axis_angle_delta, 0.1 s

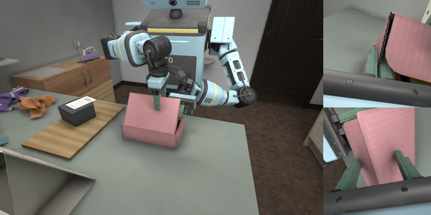R 519 42 1004, -13 0 -99, 99 -2 -13, 67. L 526 117 955, 98 4 -19, 5 -100 6, 2. Base. Camera 1070 211 1305, -83 -25 -49, -28 96 -1

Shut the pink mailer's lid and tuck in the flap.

right position: 0.3 -0.1 -0.7; rotation: -0.06 -1.00 0.00 9.0; gripper: 5.7
left position: 0.0 0.0 -0.1; rotation: -0.25 0.97 0.04 0.8; gripper: 0.5
base: 0.0 0.0 0.0
